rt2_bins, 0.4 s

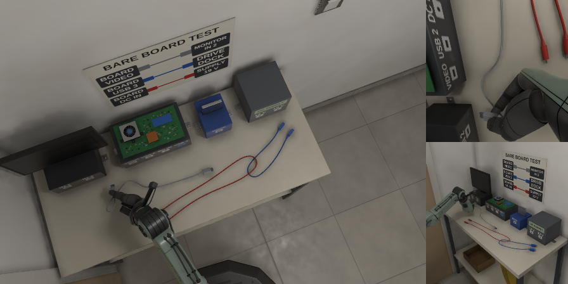R 615 239 72, 63 72 -28, -12 -27 -95, 0, tips 20 44 148, 22 68 150, 8 54 75, -14 52 68. Camera 354 -27 1418, 25 -7 -97, -28 -96 0

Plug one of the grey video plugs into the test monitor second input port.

0 134 172 111 169 126 155 255 128 128 128 128 128 128 128 128 128 128 128 128
